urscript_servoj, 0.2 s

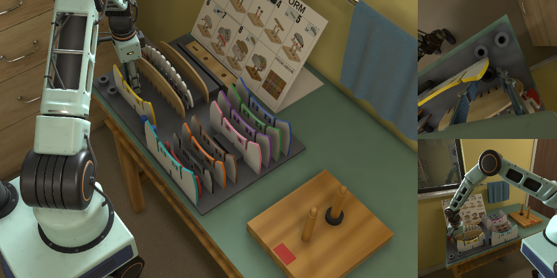R joints -48 56 2 83 -3 41 67, 401 434 41, 0 0 -100, 27 96 0, 50. Torso joints 379. Base. Camera -65 -584 1195, 36 49 -80, 80 -60 -1
servoj([-0.8359, 0.9821, 0.0395, 1.4527, -0.0478, 0.7099, 1.1644])
rq_move(162)
set_torso([0.379])
set_base([0.000, 0.000, 0.0000])

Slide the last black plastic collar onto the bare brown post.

servoj([-0.8360, 0.9898, 0.0389, 1.4517, -0.0479, 0.7010, 1.1640])
